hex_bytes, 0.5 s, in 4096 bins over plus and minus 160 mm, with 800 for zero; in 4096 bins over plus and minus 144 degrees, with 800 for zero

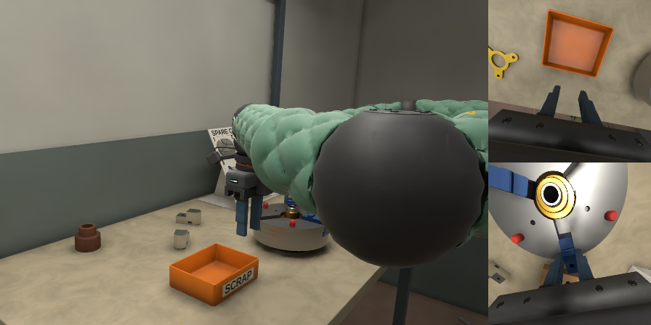R 161 355 1167, 0 100 0, -99 0 11, 23. L 23 300 782, 0 100 0, 58 0 81, 36. Base. Camera 451, 1 21 98, 100 -5 0

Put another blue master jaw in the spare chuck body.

9207FF801800800800FFF802801801800800800AC9800800800
